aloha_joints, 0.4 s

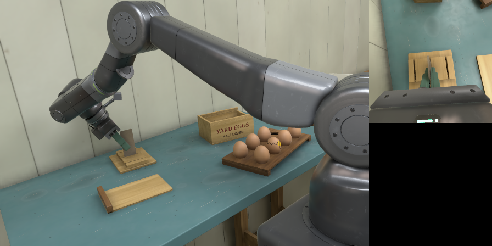R joints -22 74 39 -25 84 128, 735 105 56, -9 -49 -87, -98 17 0, 2. Torso joints 515. Base. Camera -143 460 405, 79 -53 -30, -59 -80 -11
[-0.380, 1.289, 0.684, -0.441, 1.471, 2.238, 0.02, 0.515, 0.000, 0.000, 0.000]

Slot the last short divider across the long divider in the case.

[-0.379, 1.288, 0.687, -0.441, 1.468, 2.237, 0.00, 0.515, 0.000, 0.000, 0.000]
